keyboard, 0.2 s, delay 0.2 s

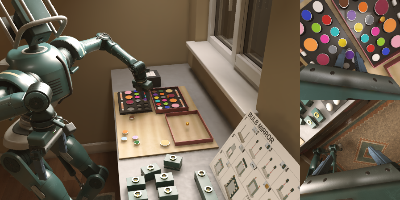R -294 559 681, 0 100 0, -21 0 -98, 110. L -50 813 1530, 15 97 20, 79 1 -62, 28. Base. Camera 878, -2 48 88, 100 3 0

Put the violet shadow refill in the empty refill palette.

L> f1 x3
